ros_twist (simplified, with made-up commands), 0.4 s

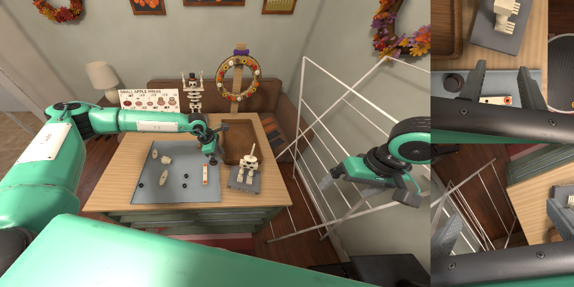R 389 -324 345, 0 0 -100, 0 100 0, 110. L 543 65 214, 2 -47 -88, -100 -5 0, 41. Base. Head 11 47. Camera 133 14 746, 67 13 -73, 19 -98 0

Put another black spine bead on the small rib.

right_twist: {linear: {x: 0.000, y: 0.001, z: 0.000}, angular: {x: 0.00, y: 0.00, z: 0.00}}
right_gripper: {position: 0.110}
left_twist: {linear: {x: -0.025, y: 0.185, z: -0.131}, angular: {x: 0.01, y: 0.00, z: 0.19}}
left_gripper: {position: 0.040}
cmd_vel: {linear: {x: 0.000, y: 0.000}, angular: {z: 0.000}}
head: {pan: 0.00, tilt: 0.00}
